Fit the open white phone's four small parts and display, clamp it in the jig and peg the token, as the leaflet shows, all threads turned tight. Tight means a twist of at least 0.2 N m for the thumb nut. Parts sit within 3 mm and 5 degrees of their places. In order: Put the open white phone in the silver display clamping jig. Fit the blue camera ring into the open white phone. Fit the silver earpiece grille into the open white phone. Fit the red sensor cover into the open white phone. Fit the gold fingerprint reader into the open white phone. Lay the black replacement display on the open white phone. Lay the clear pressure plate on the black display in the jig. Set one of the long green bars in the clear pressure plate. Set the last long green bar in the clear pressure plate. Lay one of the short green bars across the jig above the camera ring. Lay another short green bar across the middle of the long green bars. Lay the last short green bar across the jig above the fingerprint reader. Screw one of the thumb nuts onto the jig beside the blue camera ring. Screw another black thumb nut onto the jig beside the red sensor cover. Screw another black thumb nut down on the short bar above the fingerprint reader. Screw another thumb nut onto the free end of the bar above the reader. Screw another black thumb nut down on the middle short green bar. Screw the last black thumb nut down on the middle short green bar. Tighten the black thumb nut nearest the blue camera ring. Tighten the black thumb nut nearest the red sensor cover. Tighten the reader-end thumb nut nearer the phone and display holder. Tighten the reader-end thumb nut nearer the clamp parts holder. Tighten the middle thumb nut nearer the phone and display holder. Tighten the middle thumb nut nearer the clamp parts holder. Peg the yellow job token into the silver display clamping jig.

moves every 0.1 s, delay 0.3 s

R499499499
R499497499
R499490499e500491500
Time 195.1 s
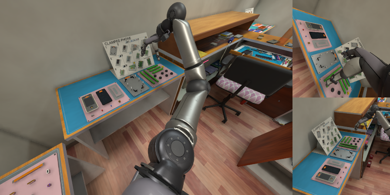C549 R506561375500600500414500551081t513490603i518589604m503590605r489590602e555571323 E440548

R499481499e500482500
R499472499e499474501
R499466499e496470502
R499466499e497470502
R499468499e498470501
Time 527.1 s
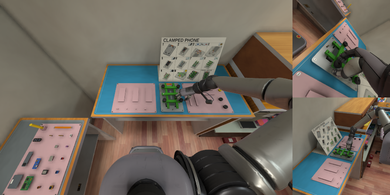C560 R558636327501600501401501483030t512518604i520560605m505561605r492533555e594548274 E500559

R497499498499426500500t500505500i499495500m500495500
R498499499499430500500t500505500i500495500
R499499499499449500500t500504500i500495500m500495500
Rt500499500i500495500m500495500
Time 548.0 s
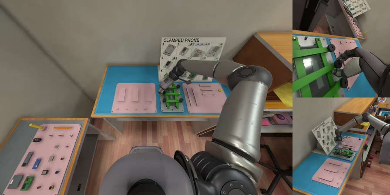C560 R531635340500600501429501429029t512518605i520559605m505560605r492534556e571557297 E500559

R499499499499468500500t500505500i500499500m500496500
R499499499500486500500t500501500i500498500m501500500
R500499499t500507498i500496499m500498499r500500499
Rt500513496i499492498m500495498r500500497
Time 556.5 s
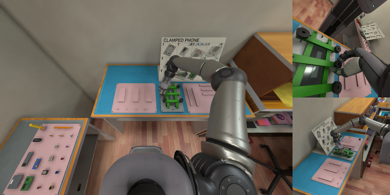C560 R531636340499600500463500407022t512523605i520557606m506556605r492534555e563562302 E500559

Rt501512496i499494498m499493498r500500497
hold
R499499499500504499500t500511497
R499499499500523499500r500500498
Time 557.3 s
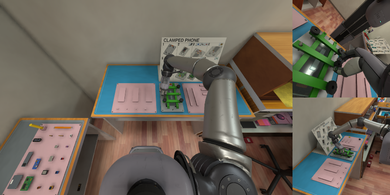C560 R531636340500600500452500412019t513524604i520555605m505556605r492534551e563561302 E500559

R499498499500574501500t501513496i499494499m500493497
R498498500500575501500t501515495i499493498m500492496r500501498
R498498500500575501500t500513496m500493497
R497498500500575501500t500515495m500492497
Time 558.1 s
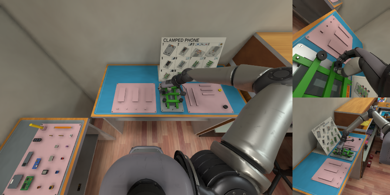C559 R530636340500600499411501547018t511524604i520553604m505555605r492535548e582544285 E500559

R501498501501574498500
R502498500501570498500e389477504
R502498500501566498500t505517495
R501499500501552498500t502509498i499497500m500496499
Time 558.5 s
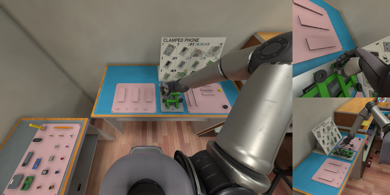C560 R530636340499600498475501597018t510524604i520553605m505555605r491536547e556526288 E500559

R500499500501533499500t498500500i500499500m500499500e438504493
R500500500501506500500t497498500i499500500m500502500
R501500499500478500500t498497500i500502500m500503500
R501501499500456500500t499497499i500504499m500504499
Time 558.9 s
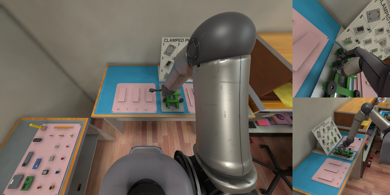C560 R531636340501600499536500593019t512523605i520554605m505556605r491536547e525524287 E500559

R499500499500440501500t499497500m500503500
R497500499500431501500i500503500
R497499499501427501500t501498500r500499504
R499499499501425501500t502499500i500502501
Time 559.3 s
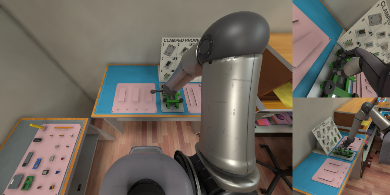C560 R531636340500600499493501600027t510519604i520558604m505560605r491536547e543524289 E500559

R502500499501425500500t502500500r501499505e589561486
R505500500502425499500r501499504
R506499501502425500500r500499504
R504498501501425500500
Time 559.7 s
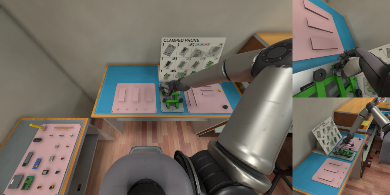C560 R529636340500600499422501562030t512518605i520560605m505560605r491535552e576537286 E500559

R503499500500426501500
R500499499500426501500
R499499498499425501500m500501500
R498499498499425500500t500505500i500495500m500496500
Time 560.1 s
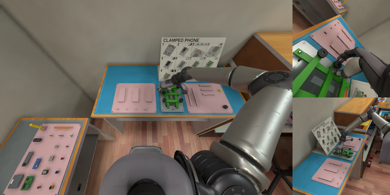C560 R530636341501600500400501494030t512518605i520560606m505560605r491534555e583555289 E500559

R498499498499425500500i500494500m500495500
R499499498499429500500t500505500i500494500m500495500
R499498498499449500500t500505500i500499500m500495500
R500498499500471500500t501500500i499498499m500499500
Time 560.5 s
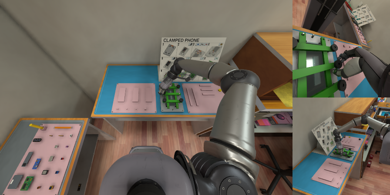C560 R531636340500600500446500416022t512522605i520557606m505557605r491534555e569562299 E500559

R500499499500489500500t500506498i499495498m500497498
Rt500513496i499492498m500494497r500500498
R499499499t500517495i499491498m500492497
Rt500516495r500500497
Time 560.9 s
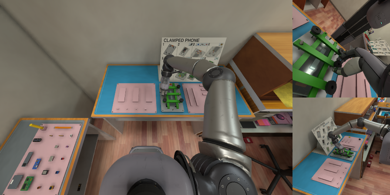C560 R531636340499600500478500402020t514523605i520555605m505556605r491534555e560563303 E500559

R499498499500513500500t500516495i499492498m499492497
R499499499500535500500r500500498
R499499499501556500500r500500498
R499498499500568500500
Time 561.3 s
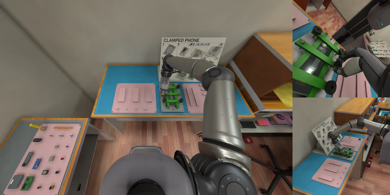C560 R531636340500600500476500403018t513524604i520554605m506555605r491534552e560563303 E500559

R499498499500573500500r500501498
R499498500500574500500
R499498500500575501500r500501498
R498498500500575501500
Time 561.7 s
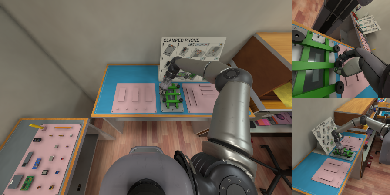C560 R531636340500600501421501438018t512524604i521553605m505555605r491534550e573560297 E500559

R498498500500575501500
R497498500500575501500r500501498
R497498500500575501500
R498498500501575501500
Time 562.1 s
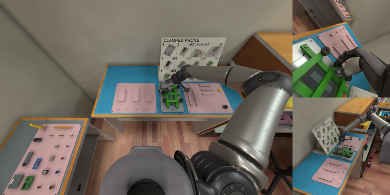C559 R530636340501600500401501517018t512524604i521553605m505555605r491535548e584551287 E500559

R500498501501575500500
R501498501501575499500t504518494i499496498e394454512
R502498501501573498500
R503498500501569497500
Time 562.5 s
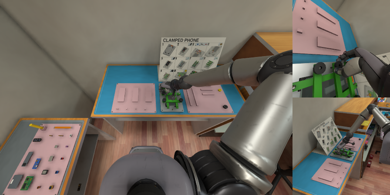C560 R529636340499600499447500584017t509523604i520551605m505555605r491536547e568532287 E500559

R502498500501557498500t503512497i499496499m500494498
R501498500501521498500t499503500i500498500m500498500
R500498500501482500500t497499500i500499500m500501500
R501499499500453500500t498497500i500501500m500502500
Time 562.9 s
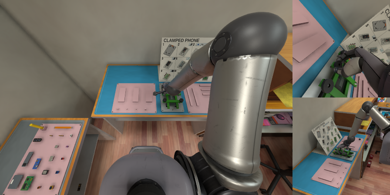C560 R531636340500600499526501596018t513524604i520553605m505555605r491536547e533524288 E500559

R501499499500439501500t498497499i500503499m500503499
R499500499500434501500t499497500i500504500m500504500
R498500499501433501500t499497500
R499499499501433500500t500498500i500503500r500499501
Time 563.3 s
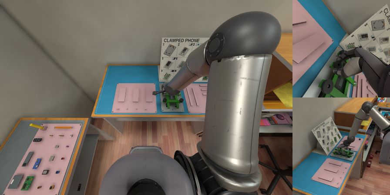C560 R530636341500600499490501600023t510520604i521555605m505557605r491536547e547525289 E500559

R502499499502433500500t501499500i499503500r500499504e581562486
R504499500502433499500t502500500r500498505
R505499501502433500500r500499505
R503499500501433500500
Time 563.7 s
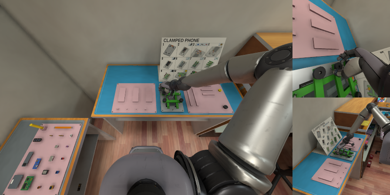C560 R529636340500600499425501567030t510517604i520559605m505560605r491535548e578539286 E500559

R502499500500434500500t501500500r500500503
R500499499500434500500
R499499499499434501500r500500502
R499499498499433501500
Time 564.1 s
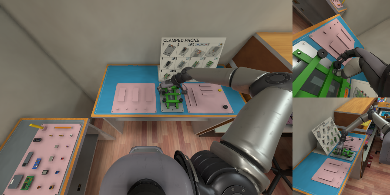C560 R531636341501600501401501489030t512518604i520560605m505560605r491534554e584555288 E500559

R499499498499433500500t501504500i500497500m501496500
R499499498500433500500t500505500i500496500m501495500
R498499498500437500500i500496500m500495500
R499499499499455500500t500504500i500496500m500499500
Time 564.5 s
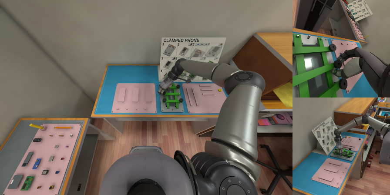C560 R531636340500600500428500431029t512518604i520560605m505559605r491534555e572562298 E500559

R500499499499475499500t500504500i500501500m500501500
R500499499t500503499i500499499m500498499
Rt500508498i499496499m500494498r500500499
Rr500500498
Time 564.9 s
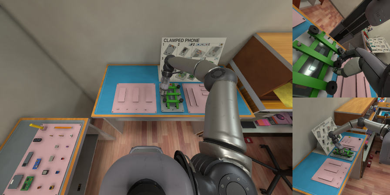C560 R531636340499600500476500403022t513523605i520557605m505557606r491534555e561564303 E500559

Rt501508498i500496499m500494498
Rt501510497i500496499m500494498r500500498
Rt501511497i500495499m500493498r500500498e498497500
Rr500500498e496494500
R499499499500508500500r500500498e499491498
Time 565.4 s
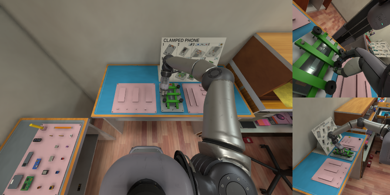C560 R531636340500600500478500402019t513524604i520555605m506555605r491534553e560563303 E500559

R499499499501530500500e512486494
R499499499501551500500t500511497i499496499r500501498
R500499499501567500500
R500499499500573501500
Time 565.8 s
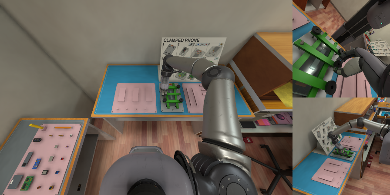C560 R531636340500600500463500407019t513524604i520554605m506555605r491534550e560561302 E500559

R499499500500574501500t501513496m499492497r500501498
R499499500500575501500t501514496i499494499m499491497
R499498500500575501500t502516495i499494498r500501498
R498498500500575501500i499493498
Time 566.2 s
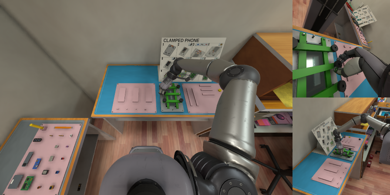C560 R531636340501600501408501462018t512524604i520555605m506555605r491536548e574555296 E500559

R498499500500575501500
R498499500500574501500i499494498
R498498500500575501500
R499498500500575500500e439454507
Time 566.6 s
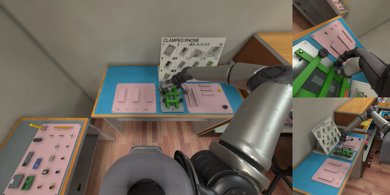C560 R530636340500600500406501533018t513524604i520554605m505555605r491536547e581545286 E500559

R500498500501575499500
R501499500501574498500
R501499500501572497500
R501499500500560498500t502512497i499497499m500494497e419488504
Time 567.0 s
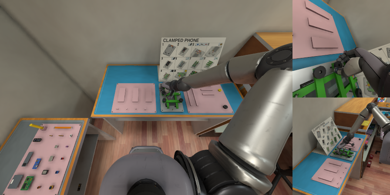C560 R530636340498600499462500592018t511524604i520553604m505555605r491536547e565530287 E500559

R500499499501520499500t500503499i500499499m500498499e478498501
R500499500500477500500t499499500i500501500m500501500
R500499500500445500500t499498500i500502500m500502500
R500499499500430500500t499497500i500503500m500504500
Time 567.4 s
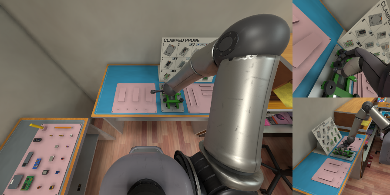C560 R531636340500600500526500596019t512523604i520554604m505555605r491536547e543525289 E500559

R499499499501426500500t499497499i500504500m500504500
R499500499501424500500i500502500m500503500
R501500499501424500500t500499500e564548492
R504500499501424499500
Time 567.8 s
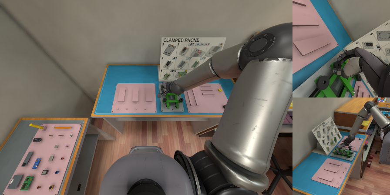C560 R530635341500600499462500592026t512519604i520557604m505559605r491536547e565530287 E500559

R504500499501425499500
R503500499500425500500m500501500
R502500499500426500500i500501501r500499504
R501499499499425500500t501500500i500502501r500498505
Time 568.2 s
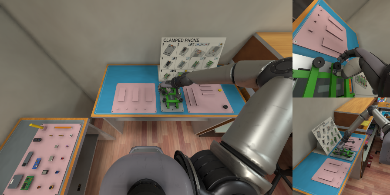C560 R530636341500600500405500533029t512518604i520558604m505560605r491536547e581545287 E500559

R500499499499425500500r500498506
R499499498499425500500t501505500i500496500m500494500r500499506
R498499498499426500500i500495500
R498499498499431500500i500495500m500494500
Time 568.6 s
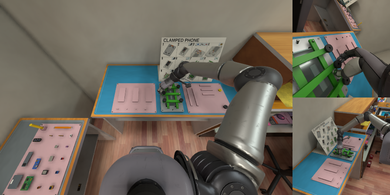C560 R531636341501600501413501451030t512518604i520559605m505561606r491534552e574556295 E500559

R499498499499451500500t500504500i499500500m500499500
Rt500501500
Rt500505499i499495499m500496499r500500499
Rt501511497i499491498m500492497r500500497
